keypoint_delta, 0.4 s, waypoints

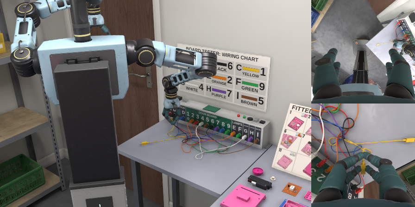R 43 841 1668, 0 100 0, -98 0 -20, 0, tips 18 -4 130, 19 5 132, -19 11 130, -19 -11 130. L -306 406 1702, 0 100 0, 99 0 11, 112, tips 19 66 131, 19 -66 131, -19 -66 131, -19 66 131. Base. Camera 936, -2 40 91, 100 5 0

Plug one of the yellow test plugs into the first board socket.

R539501548499499486502499512t500528481i500458463m500461471r500538471 L500500500
